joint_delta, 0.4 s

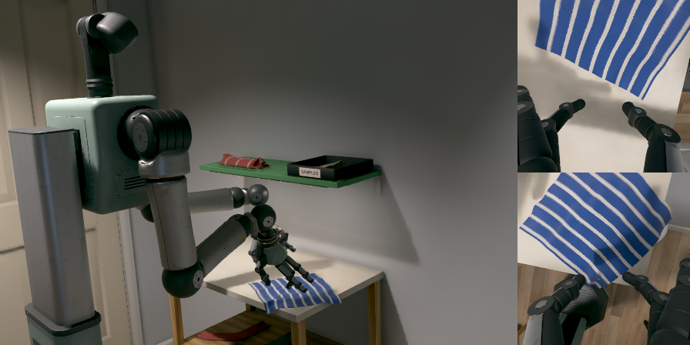R joints -1 1 -20 107 38 -90 55, 494 -144 72, 26 8 -96, 29 -96 0, 55, tips 0 -37 145, 23 103 129, 0 36 146, -23 101 131. L joints 33 -9 -9 59 -35 -89 41, 624 42 66, 5 -6 -100, -99 10 -6, 55, tips 0 37 145, 23 -103 129, 0 -35 147, -23 -100 131. Torso joints 847. Base. Camera -576 -1282 701, 66 73 -18, 74 -67 -6

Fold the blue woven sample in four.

R539472574459425444384501t500499500i500500500r500503497 L545494498419458526490501i500500500m500500500r500496496 B500500500
